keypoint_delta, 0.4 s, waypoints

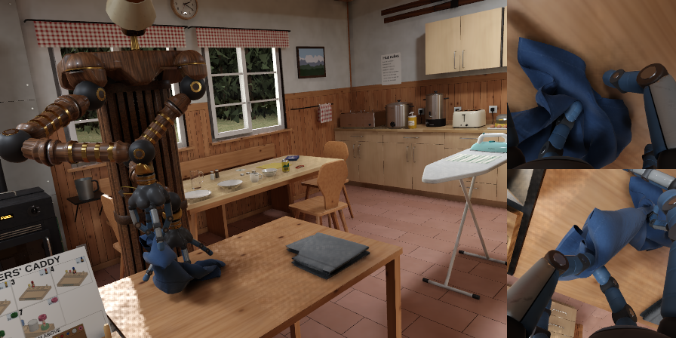R -375 425 1167, 0 100 0, 91 0 41, 3, tips 0 -7 177, 115 0 177, -1 16 178, -116 0 177. L -362 659 1385, 0 100 -1, -63 1 78, 49, tips 0 35 179, 146 0 158, 0 -33 178, -146 0 158. Base. Camera 1481, -2 20 98, 100 10 0

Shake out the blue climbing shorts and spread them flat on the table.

R500500500505500501496500498t500528478i501500500m501458466r500500500 L500499500497499506502500498t500499500i500500501m499497502r501500501
